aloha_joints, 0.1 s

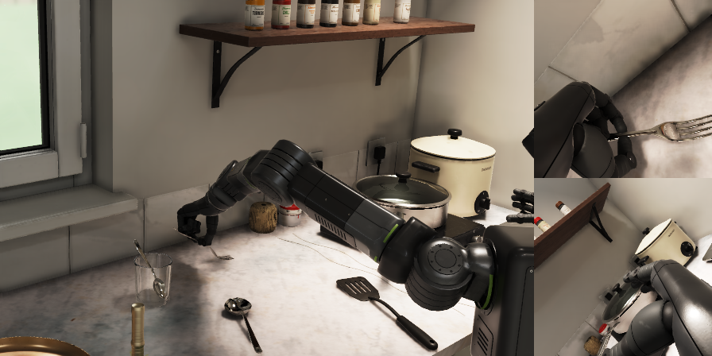R joints 27 19 -23 138 14 -49 100, 460 -28 223, 37 93 3, 91 -37 18, 96, tips 15 -12 123, 21 106 124, 4 106 125, -13 107 122, -28 104 102. L joints -45 127 14 61 93 -40 54, 552 676 51, -4 13 -99, -67 -74 -7, 0, tips 18 -35 106, 19 -53 108, 7 -45 64, -10 -42 57, -22 -41 52. Torso joints 221. Camera -1113 520 740, 96 0 -29, 2 -100 6
[-0.793, 2.211, 0.238, 1.059, 1.626, -0.706, 0.946, 0.00, 0.018, -0.035, 0.106, 0.019, -0.053, 0.108, 0.007, -0.045, 0.064, -0.010, -0.042, 0.057, -0.022, -0.041, 0.052, 0.476, 0.324, -0.395, 2.414, 0.248, -0.858, 1.744, 1.00, 0.015, -0.012, 0.123, 0.021, 0.106, 0.124, 0.004, 0.106, 0.125, -0.013, 0.107, 0.122, -0.028, 0.104, 0.102, 0.221]

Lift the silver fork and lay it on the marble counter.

[-0.782, 2.306, 0.197, 1.054, 1.582, -0.807, 0.955, 0.00, 0.018, -0.038, 0.104, 0.020, -0.049, 0.106, 0.007, -0.045, 0.064, -0.010, -0.042, 0.057, -0.021, -0.041, 0.051, 0.476, 0.324, -0.395, 2.415, 0.248, -0.859, 1.744, 1.00, 0.015, -0.012, 0.123, 0.021, 0.106, 0.124, 0.004, 0.106, 0.125, -0.013, 0.107, 0.122, -0.028, 0.104, 0.102, 0.221]
